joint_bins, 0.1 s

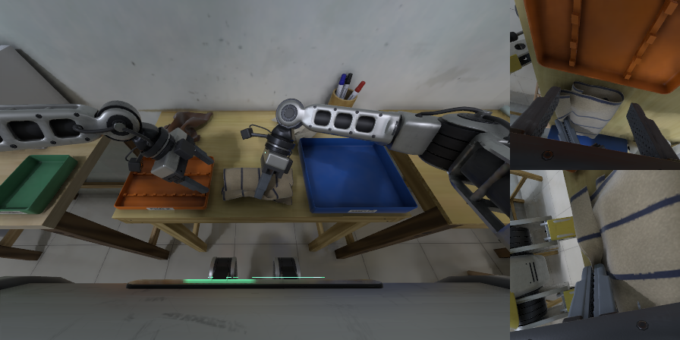R joints 68 27 -88 94 113 -79 -22, 310 -11 35, -58 35 -74, 79 -1 -62, 2. L joints 89 61 -109 121 -80 46 141, 353 130 60, -1 -53 -85, 100 0 -1, 80. Torso joints 330. Base. Head 0 56. Camera 111 0 441, 56 0 -83, 0 -100 0

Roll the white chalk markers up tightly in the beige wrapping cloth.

128 128 128 129 128 128 129 0 127 118 130 117 141 137 126 201 128 128 128 128 128 128
